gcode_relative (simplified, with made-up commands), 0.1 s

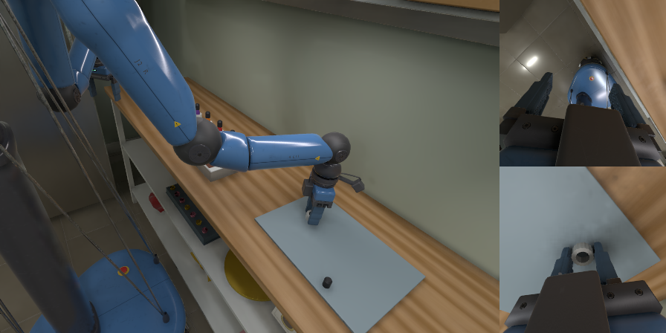R 526 -419 22, 0 0 -100, 65 76 0, 37. L 227 449 116, 3 4 -100, 66 -75 -1, 94. Base. Camera 9 -704 555, 55 61 -57, 78 -61 10

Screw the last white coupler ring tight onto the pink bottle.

T1 G91 G1 X0.0 Y0.0 Z0.0 A0.0 B0.0 C0.0 S27.3
